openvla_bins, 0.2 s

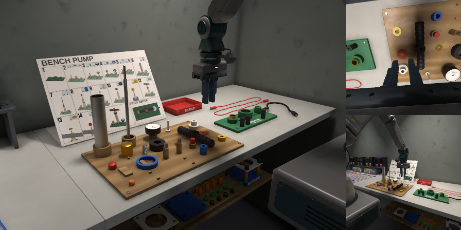R 117 -52 880, 0 94 34, -79 21 -58, 19. Base. Camera 386, 0 -94 -34

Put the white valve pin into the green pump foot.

95 139 143 128 127 129 44 128 128 128
